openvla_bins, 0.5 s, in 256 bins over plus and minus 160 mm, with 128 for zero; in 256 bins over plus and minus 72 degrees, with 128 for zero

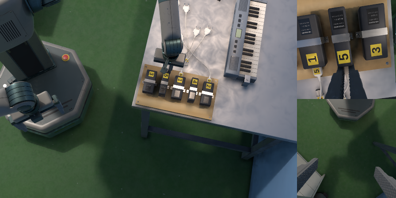R -369 69 1309, -3 30 95, 88 -44 16, 128. L 86 -132 1709, -3 30 95, -98 -21 4, 11. Camera 2430, 2 -30 -95

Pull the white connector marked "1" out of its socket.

129 126 128 128 128 128 255 132 106 135 127 128 129 0
